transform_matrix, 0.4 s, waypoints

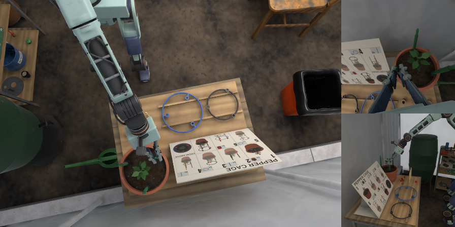R 709 270 244, 54 22 -81, 37 -93 -1, 10. Base. Camera 688 327 1097, -17 0 -99, 3 100 0
matrix: 0.756 0.370 0.540 0.709 0.298 -0.929 0.220 0.270 0.583 -0.005 -0.812 0.244; gripper: 0.010
base: 0.000 0.000 0.000

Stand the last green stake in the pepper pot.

matrix: 0.760 0.370 0.534 0.708 0.298 -0.929 0.220 0.270 0.577 -0.008 -0.816 0.246; gripper: 0.034
